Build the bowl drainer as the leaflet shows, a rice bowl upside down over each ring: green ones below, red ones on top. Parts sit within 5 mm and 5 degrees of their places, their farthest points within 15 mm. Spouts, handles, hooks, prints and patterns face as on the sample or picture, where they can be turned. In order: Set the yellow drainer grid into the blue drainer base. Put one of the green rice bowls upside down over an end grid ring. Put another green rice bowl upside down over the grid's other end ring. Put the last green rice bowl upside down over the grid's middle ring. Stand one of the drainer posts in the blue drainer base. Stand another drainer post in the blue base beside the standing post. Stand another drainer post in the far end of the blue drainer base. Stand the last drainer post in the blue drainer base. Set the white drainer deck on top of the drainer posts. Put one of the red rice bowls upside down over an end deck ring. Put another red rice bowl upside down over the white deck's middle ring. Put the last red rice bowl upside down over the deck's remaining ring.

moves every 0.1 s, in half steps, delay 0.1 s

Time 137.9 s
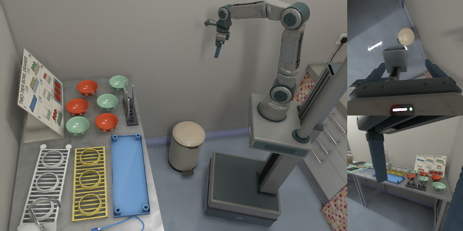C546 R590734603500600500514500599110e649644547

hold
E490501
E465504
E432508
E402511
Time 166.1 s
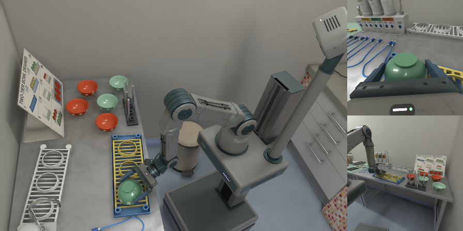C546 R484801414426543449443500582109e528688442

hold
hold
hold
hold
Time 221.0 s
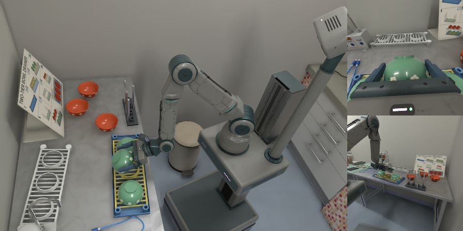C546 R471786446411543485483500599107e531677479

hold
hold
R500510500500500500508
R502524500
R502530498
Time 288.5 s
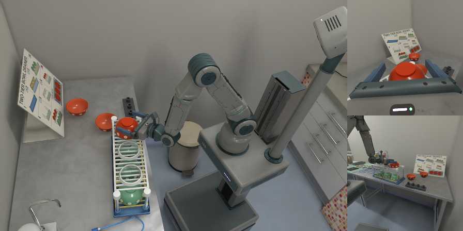C546 R475754480413516547547502588110e549660462

R479466544457514513500
R469480560442522519500
R458490565433524523500
R448498565431520525500
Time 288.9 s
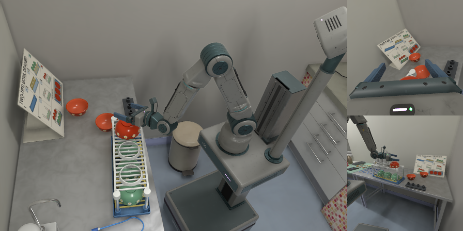C546 R471746489416522550555532577110e557654469

R441504562431518525500
R434510559433518525500
R428512556435518525500
R422516555435516525500e469526560
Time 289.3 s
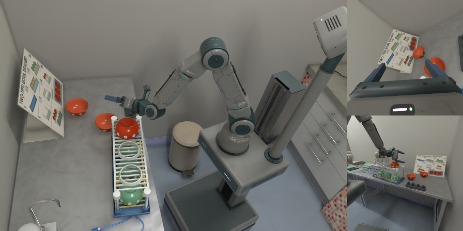C546 R459746502419532549554574541110e556655478

R420520555433516525500
R421526553433516523500
R427536548432516521500
R433544547432516521500
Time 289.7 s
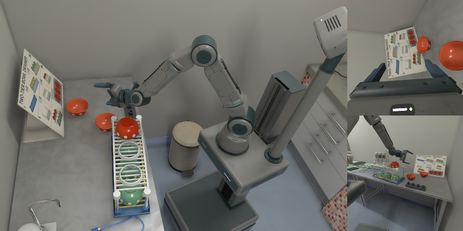C546 R444749513418539542543590499110e548661491

R441552546432518521500
R448560543434518519500
R456570539434516517500
R460578539433516515500
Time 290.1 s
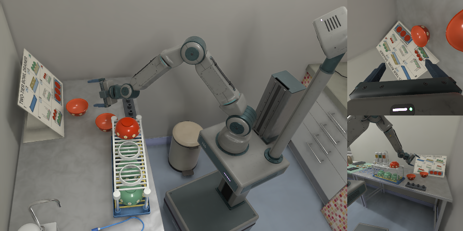C546 R428761524417546531524580445110e541674509

R466584538433518513500
R471590531435518510500
R478594530435518508500
R482596529436518506500
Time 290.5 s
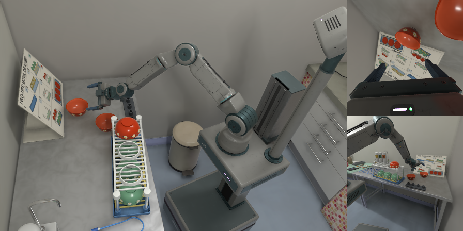C546 R421778533416550518508545411110e539695530

R486584525446514505500
R490566516460510502500
R495542509474508500500
R497522505486504500500
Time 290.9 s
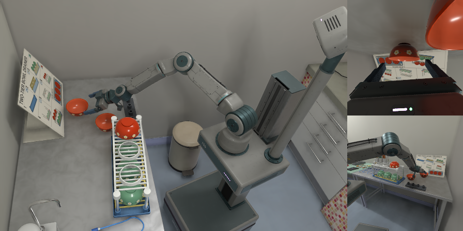C546 R418794538415553508497509400110e541718543

R498508500
hold
hold
hold
R500500500
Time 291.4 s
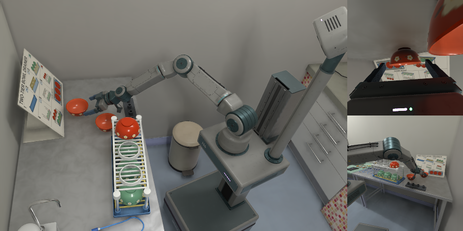C546 R417799539415553505494500400110e541721544

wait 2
R490508500
R478518501
R466528501
R462532504
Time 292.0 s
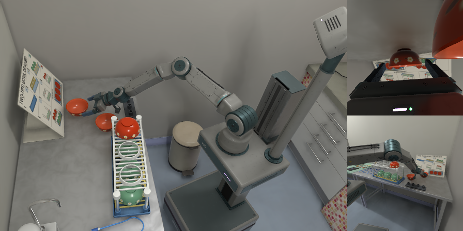C546 R414801540415553505494500400110e539724542

R460528502
R464522502
R470518503
R476512502
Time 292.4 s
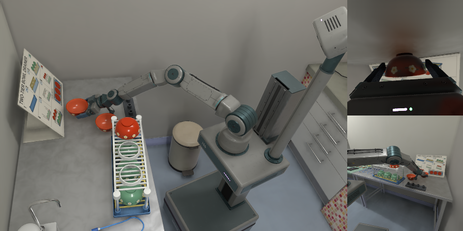C546 R406807540415553505494500400110e532731536

R486506502
hold
hold
R500500500500502500460
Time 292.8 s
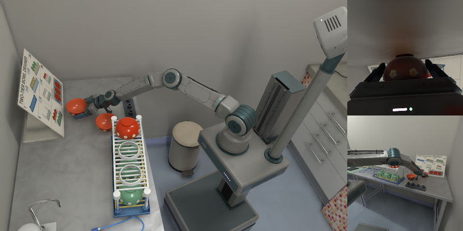C546 R403808541415553505494500400110e529734532

R500500500500502500460
R500500500500500500490
R500500500500498500490
R500500500500500500490
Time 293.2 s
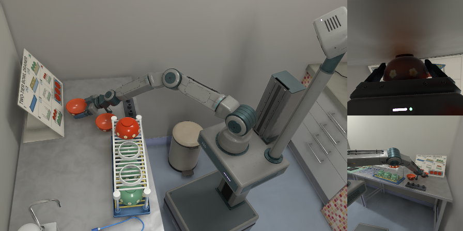C546 R403808541415553505494500400107e529734532

hold
hold
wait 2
R500486500
R500468498
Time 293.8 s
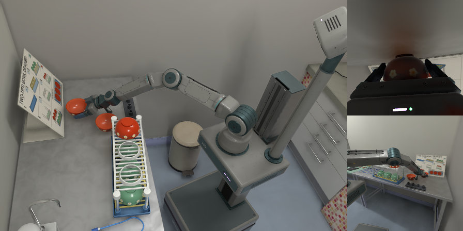C546 R403808541415553505494500400107e529734532

R503446495506498499500
R508430487512494500500
R516418473526490500500
R524414460538486500500
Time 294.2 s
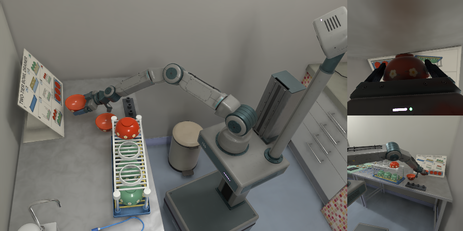C546 R404798539415553506496504400107e530724532

R532414444550482498500
R537416437560478494500
R542418431564476494500
R546422430564476494500
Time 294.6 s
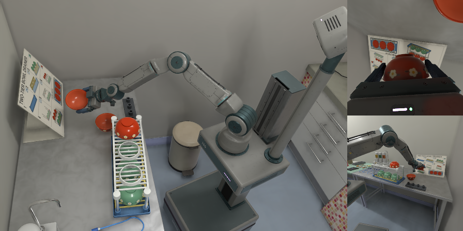C546 R410780528415551514509539408107e532700525

R547428430566478494500
R547430430565478492500
R551430427565478490500
R553432427565478490500
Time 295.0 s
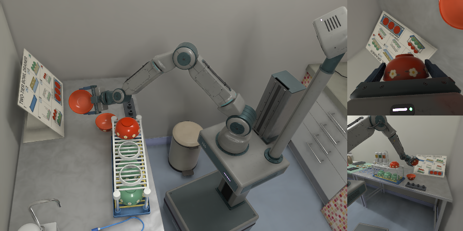C546 R420764513414546522525576440107e536678505

R555436424565480488500
R555438424567480487500
R557442424567480485500
R557446424567482485500
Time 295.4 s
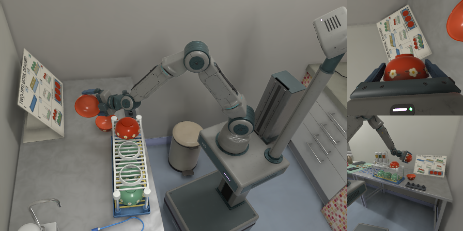C546 R432750497414541530538591487107e544664483

R559454424567482485500
R559462424568482483500
R561472427568484483500
R563482427566486483500
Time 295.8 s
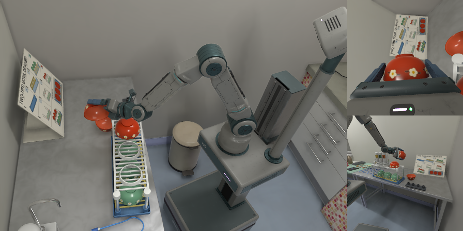C546 R445740481413534536547580537107e555656467

R566494429566486481500
R568504428568488481500
R570520432566488483500
R568532434564488484500
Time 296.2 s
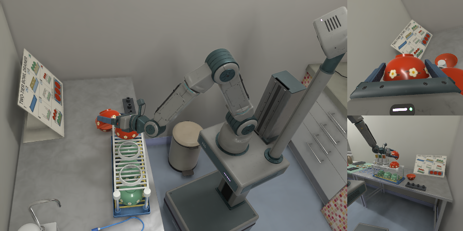C546 R460738466413526542549546574107e561653457

R560534446554492485500
R548530460543496489500
R530520475527496494500
R514512488514498496500
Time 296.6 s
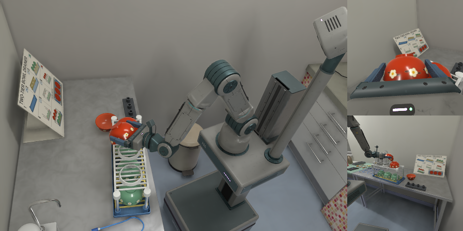C546 R473745454413517545547507588107e561657446

R505504495506500499500
hold
hold
hold
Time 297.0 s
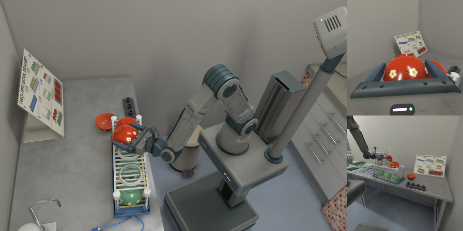C546 R475747452412515546546500589107e560659443

hold
R500514498500500500508
R501528496
R501534496
R501532496
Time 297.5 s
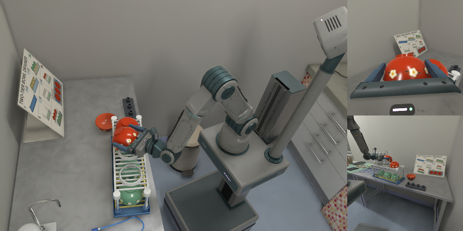C546 R475750452412516546546500589108e558660442

R507528495
R513524494
R517522493
R519524491
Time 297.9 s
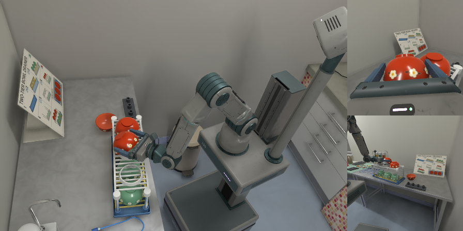C546 R476756451412515546546500589108e554664438

R517526491
R515528492
R511522494
R510518496
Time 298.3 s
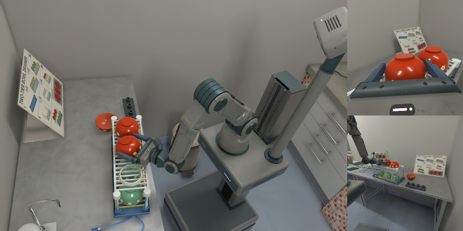C546 R480761449412515546546500589108e553668434

hold
hold
R500500500
hold
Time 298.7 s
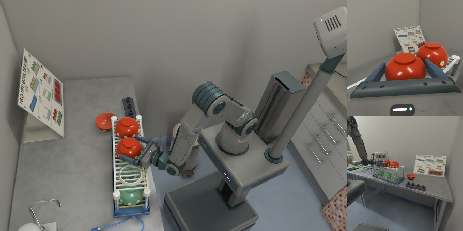C546 R481763448412515546546500589108e552669433

hold
R500500500498500500510
hold
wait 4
R500486500
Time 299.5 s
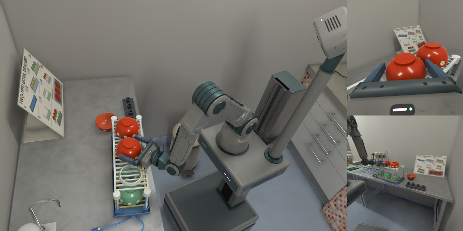C546 R481763448412516546546500589110e552669433

R500470500
R498448500502498500500
R496432503506496497500
R493424505514494496500
